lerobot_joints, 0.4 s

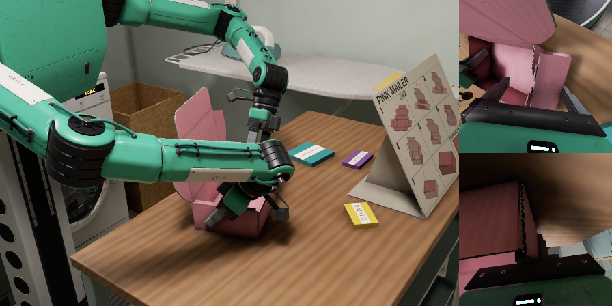R joints 70 8 -95 60 105 -103 -135, 529 -30 32, -65 -10 -75, 15 -99 0, 8. L joints 60 57 -81 105 92 -59 -131, 526 212 71, -1 -48 -88, -13 87 -47, 109. Torso joints 683. Base. Camera 987 -800 633, -42 79 -44, 89 45 -5
{"right_j1.pos": 69.5, "right_j2.pos": 8.2, "right_j3.pos": -95.3, "right_j4.pos": 59.5, "right_j5.pos": 105.3, "right_j6.pos": -102.7, "right_j7.pos": -135.2, "right_grip.pos": 8, "left_j1.pos": 60.4, "left_j2.pos": 56.5, "left_j3.pos": -80.6, "left_j4.pos": 105.4, "left_j5.pos": 92.2, "left_j6.pos": -59.4, "left_j7.pos": -131.5, "left_grip.pos": 99, "t1.pos": 682.8, "forward.pos": 0.0, "left.pos": 0.0, "turn_left.pos": 0.0}

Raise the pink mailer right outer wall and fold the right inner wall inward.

{"right_j1.pos": 68.4, "right_j2.pos": 6.8, "right_j3.pos": -95.6, "right_j4.pos": 56.2, "right_j5.pos": 106.0, "right_j6.pos": -103.8, "right_j7.pos": -136.8, "right_grip.pos": 0, "left_j1.pos": 52.9, "left_j2.pos": 58.7, "left_j3.pos": -74.3, "left_j4.pos": 102.8, "left_j5.pos": 110.7, "left_j6.pos": -49.8, "left_j7.pos": -150.1, "left_grip.pos": 99, "t1.pos": 682.5, "forward.pos": 0.0, "left.pos": 0.0, "turn_left.pos": 0.0}
